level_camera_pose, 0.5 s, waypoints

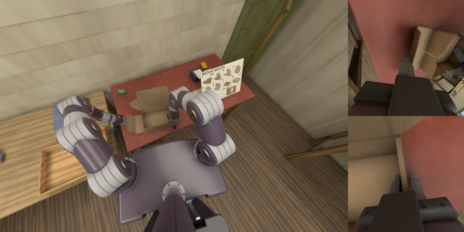R -7 879 466, -3 86 51, 96 -12 26, 26. L -368 842 368, 49 86 12, 84 -50 21, 0. Base. Camera 904, 0 89 46, 100 0 0
R498720366497586551596488526026 L408710342549586512584450521000 B500500500

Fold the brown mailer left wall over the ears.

R498722366498584554596486525026 L425702346549586512584450522074
